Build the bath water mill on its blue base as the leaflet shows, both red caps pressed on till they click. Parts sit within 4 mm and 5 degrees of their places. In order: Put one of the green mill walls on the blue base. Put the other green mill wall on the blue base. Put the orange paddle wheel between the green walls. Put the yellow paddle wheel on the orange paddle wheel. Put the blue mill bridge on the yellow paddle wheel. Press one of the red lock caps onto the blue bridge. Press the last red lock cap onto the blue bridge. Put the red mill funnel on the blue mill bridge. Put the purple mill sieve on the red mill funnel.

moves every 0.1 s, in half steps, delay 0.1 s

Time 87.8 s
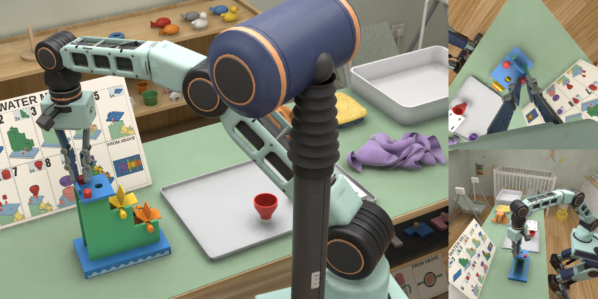C532 R415709561502600498401502510015e492638521

R500492500
hold
hold
hold
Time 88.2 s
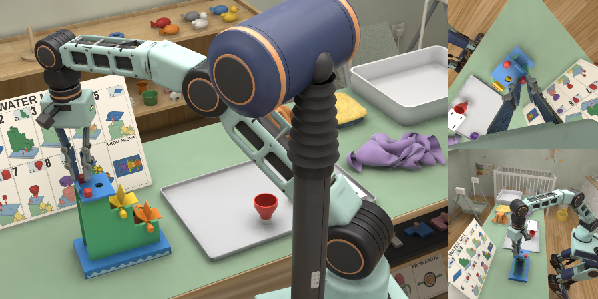C532 R415709561502600498401502510015e492638521

R500502500
R500506500499500502517
hold
R500502500
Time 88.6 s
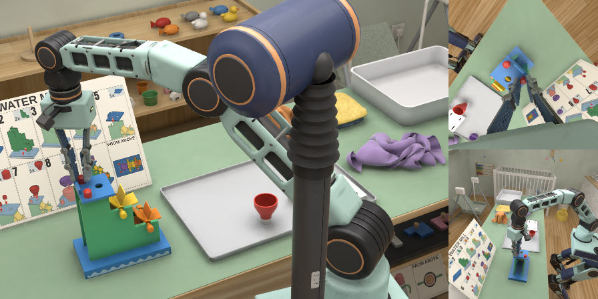C532 R415709561502600498401502510019e492638521

hold
R500498500
R500482500
R502464501
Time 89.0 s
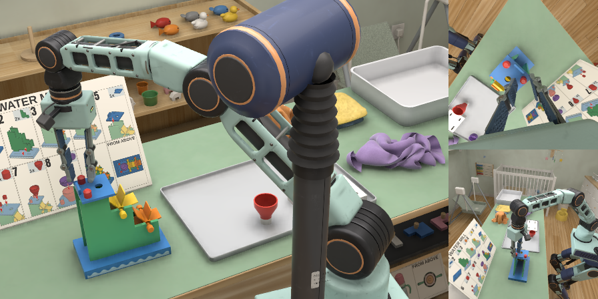C532 R415708561501600498401502510033e492637521

R510452502
R522452506
R542468508
R562488513501498498500
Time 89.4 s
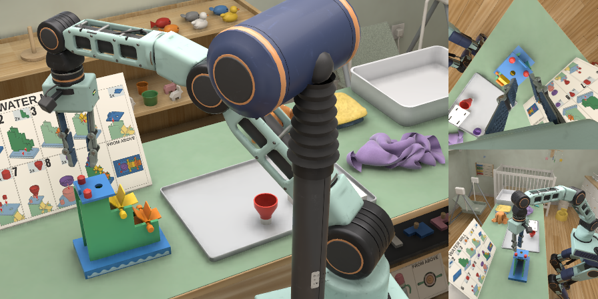C532 R420699562501600498401502510033e496633521

R578506518
R589522521502498501540
R594532521502498501540
R596534520500498500540
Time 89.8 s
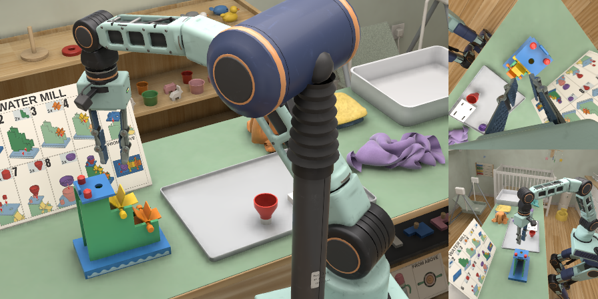C532 R439703567501600499400501508038e511622517

R595536519498498499537
R594534521
R594534521501498498500
R594536521
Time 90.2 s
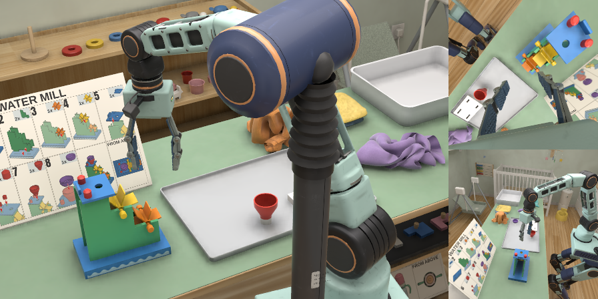C532 R458709570500600498400500507075e520617515

R594536521
R594534521
R594534521502498501500
R596536520
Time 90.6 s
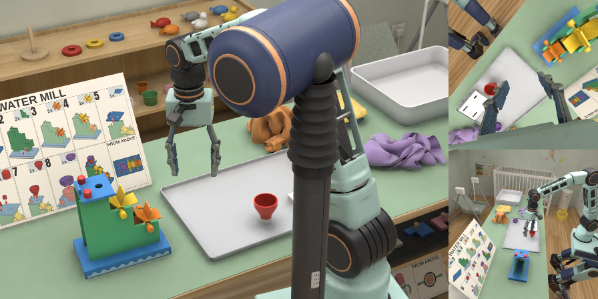C532 R481719575500600499400500506075e531612512

R595536519501498498500
R594536521
R594536521501498498500
R587534518
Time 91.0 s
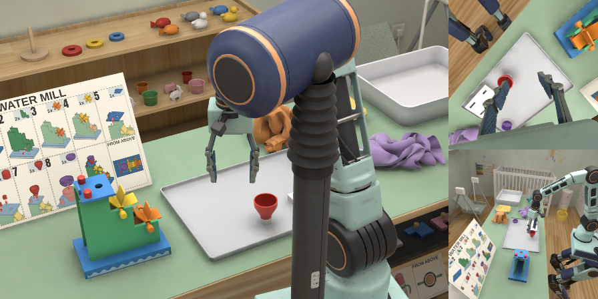C532 R500726579500600500400500505075e535611512

R572532515
R556532512
R536530508
R520524505500498500500
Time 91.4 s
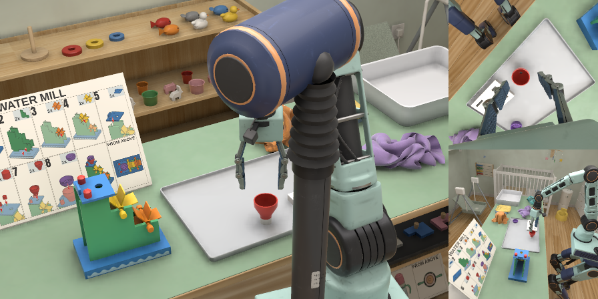C532 R514733582500600500400500505075e538611514

R507514503
R502504501
hold
hold
R499516502
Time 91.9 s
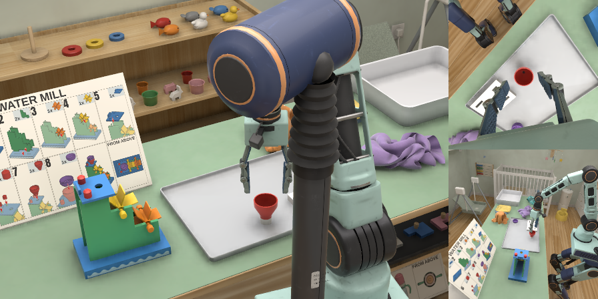C532 R516735583500600500400500504075e538612516

R498532505498500499500
R498540505
R500536504
R503528499
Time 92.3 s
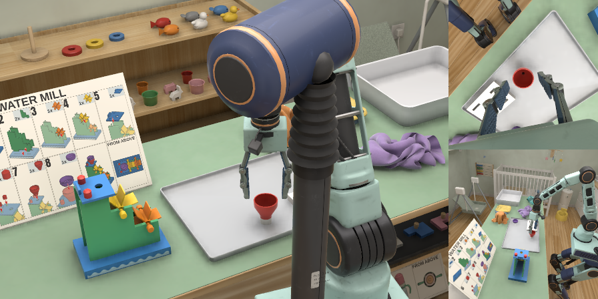C532 R516741584500600499400500504075e536614520

R500520500
hold
R500502500
hold
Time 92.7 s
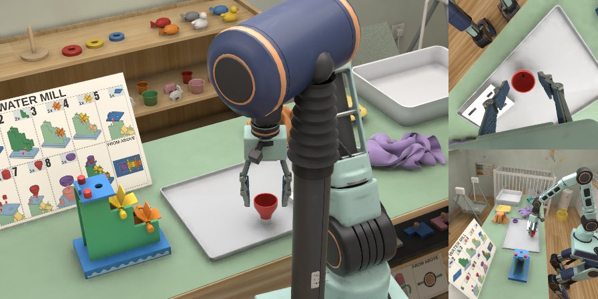C532 R516746583500600499400500504075e535615523

hold
R500500500500502500460
R500500500500502500460
R500500500500500500460
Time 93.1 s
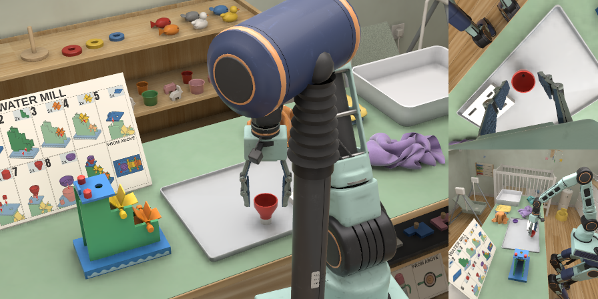C532 R516746583500600499400500504069e535615523

R500500500500498500460
R500500500500500500490
R500500500500500500490
R500496500500500500490
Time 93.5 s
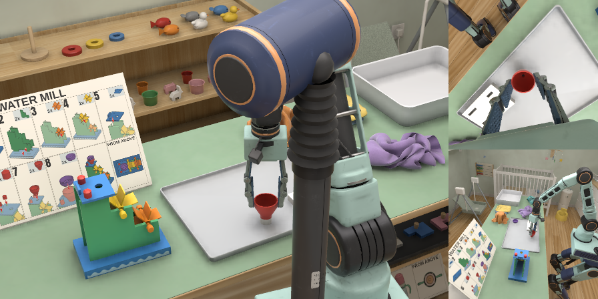C532 R516746583500600499400500504055e535615523

R500476500
R500454500
R500442500
R500444500
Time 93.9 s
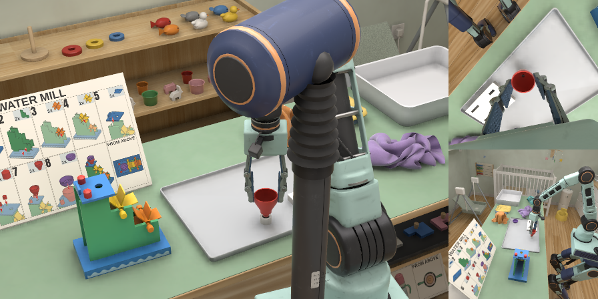C532 R516741583500600499400500504055e537614519

R501466498
hold
hold
hold
